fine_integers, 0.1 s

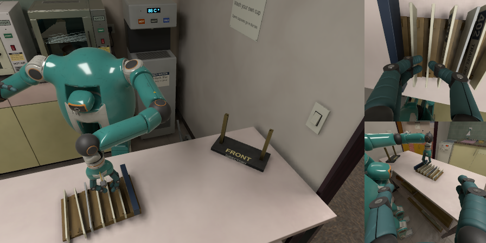R 276 -283 322, 41 86 -31, 91 -42 3, 126, tips 0 -75 146, 12 74 147, -12 74 147. L 521 208 96, -5 11 -99, 43 -89 -12, 11, tips 0 15 145, 12 -13 146, -12 -13 146. Base. Camera 1062 475 842, -80 0 -61, -3 100 4
27634,-28299,32212,-17918,-11703,-13306,12610,0,-7489,14559,1151,7363,14674,-1152,7363,14674,52150,20768,9573,-29463,-6752,393,1109,0,1471,14521,1151,-1348,14640,-1151,-1348,14640,0,0,0

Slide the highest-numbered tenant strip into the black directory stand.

27641,-28296,32205,-17919,-11702,-13305,12610,0,-7487,14559,1152,7360,14675,-1151,7360,14675,52309,20471,7870,-29681,-6664,349,1476,0,1662,14505,1152,-1532,14621,-1151,-1532,14621,-3,1,0
